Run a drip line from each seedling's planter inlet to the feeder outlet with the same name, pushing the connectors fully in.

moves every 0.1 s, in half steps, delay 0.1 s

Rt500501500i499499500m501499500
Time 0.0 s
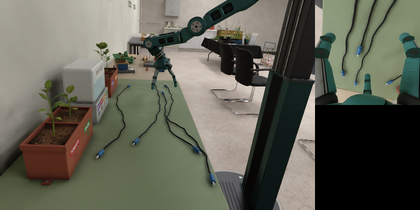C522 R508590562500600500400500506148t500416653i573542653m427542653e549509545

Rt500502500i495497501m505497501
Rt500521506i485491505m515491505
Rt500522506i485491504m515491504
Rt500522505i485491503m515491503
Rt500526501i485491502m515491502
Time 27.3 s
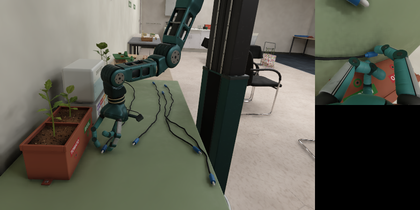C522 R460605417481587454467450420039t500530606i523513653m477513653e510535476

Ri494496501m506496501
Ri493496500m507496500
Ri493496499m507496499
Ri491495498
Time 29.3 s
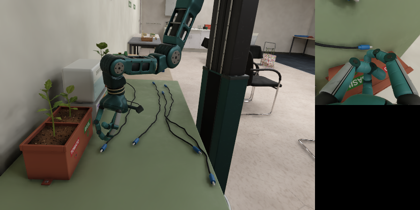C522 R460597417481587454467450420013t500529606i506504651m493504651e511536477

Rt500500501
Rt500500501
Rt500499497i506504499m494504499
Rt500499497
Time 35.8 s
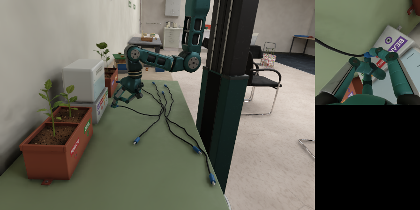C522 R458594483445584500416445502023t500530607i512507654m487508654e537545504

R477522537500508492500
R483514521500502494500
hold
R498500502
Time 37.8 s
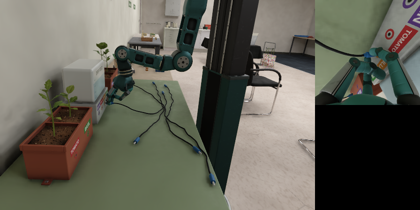C522 R449597498451587508414450514022t500530607i512507654m487507654e528544503

R484498501500484500500
R488498500500490500500
hold
hold
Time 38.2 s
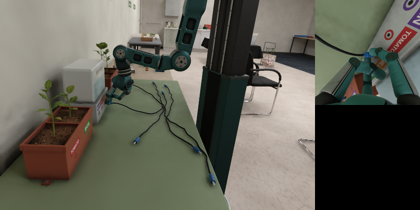C522 R448597499451587504413451507022t500530607i512507654m487507654e526544503

R486500498
R480500497
R476500497
R476500499
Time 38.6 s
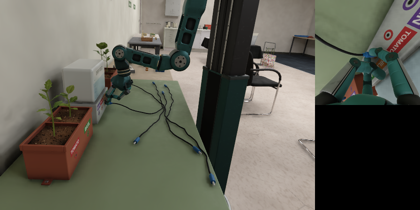C522 R447597498451587504413451507021t500530607i511506653m487507653e525544503

R480500499t500499498i499500499m503498499
Rt500500499m504497498
Ri498499498m506496497
Rt500500501m508495496
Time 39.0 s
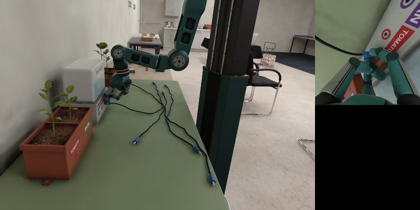C522 R445597498451587504413451507021t500529605i511507653m488507653e523544503

Ri496498498m509495495
R496502498m510494495
R500500498500500502500
R504500498
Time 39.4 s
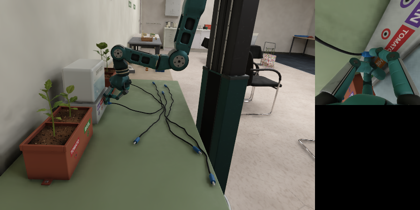C522 R445597498451587504413450507021t500529606i512507652m488507653e523544503

R506500498t500500497i498499500m502499499
R506500498t500500498i497498500m503498499
Ri495497500m504497498
Rt500500501i494496499m507496497
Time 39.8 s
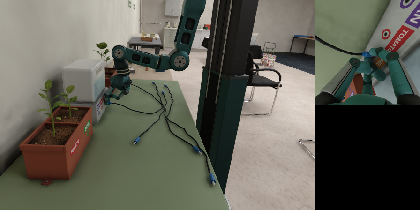C522 R446597498450587504414450507022t500529604i512507653m487508654e525544503

Ri493496497m509495495
Rt500500502i503502500m499501499
Ri506504500m494504500
Ri506504499m494504499
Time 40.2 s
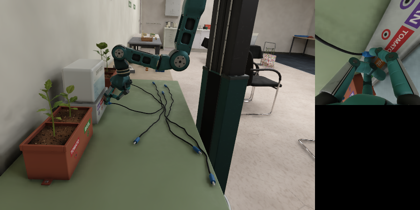C522 R446597498450587503414450507023t500529606i513507654m486508653e525544503

Rt500500498i506504499m493504499
Ri507504499m493504500
Ri506504500
hold
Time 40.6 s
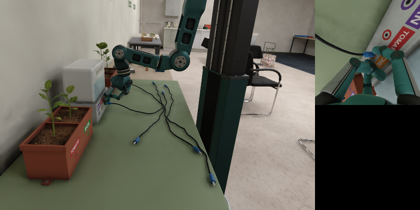C522 R446597498450587504414450507035t500529604i520512653m478513653e525544503

Ri504502500
Rt500500501i506503500
Rt500500502i507504500
R498500500i508505501
hold
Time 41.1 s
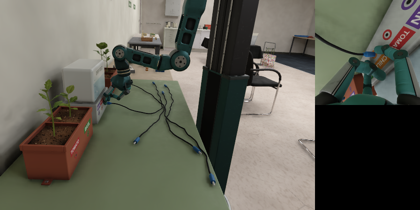C522 R447597498450587503414450506039t500529605i524514652m476514653e525544503

Rt500500501i506504502
Ri504503503
R504494500500500504500i501501503
R516488499500498508500i499500502
R534480487502492510500i496498500
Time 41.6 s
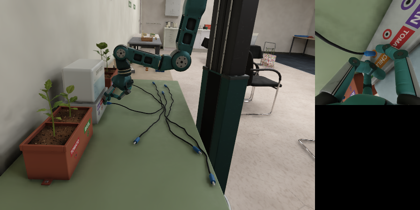C522 R447596498448586503415448506042t500529607i527516655m476514653e526544503

R547474472502482512500i497498499
R554480446500468510500i498499498
R553490422500454506500
R551494410500446502500
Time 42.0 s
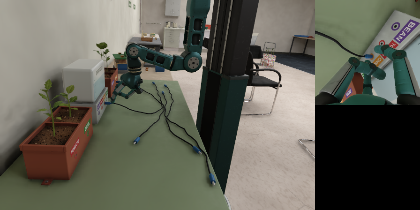C522 R458592489443582493419442491039t500530607i523513653m476514653e539545505

R549496408498444500500
R549496408498444500500
R549496408500442500500
R547498408500442500500
